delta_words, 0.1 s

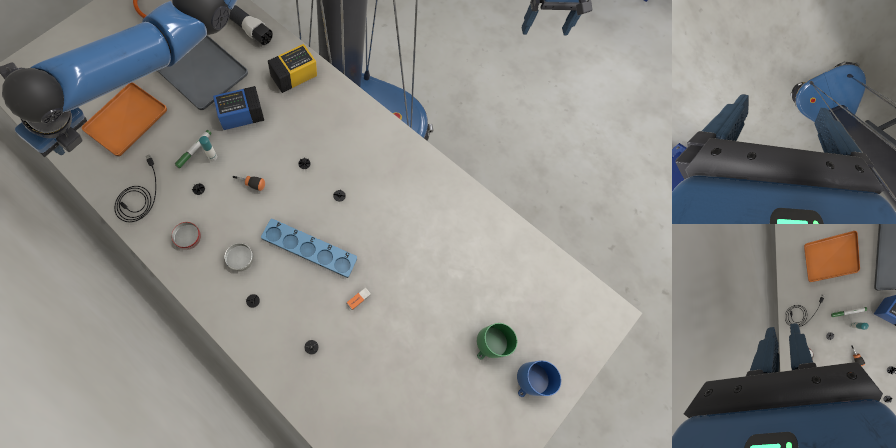R -513 755 439, -37 91 19, 59 7 81, 20. L 541 930 876, 0 100 -9, -100 0 2, 94. Base. Camera 1934, 0 94 34, 100 0 0

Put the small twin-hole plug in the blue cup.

R left 28 up 10 away 14 cw 4 tipleft 1 L right 0 B500500500
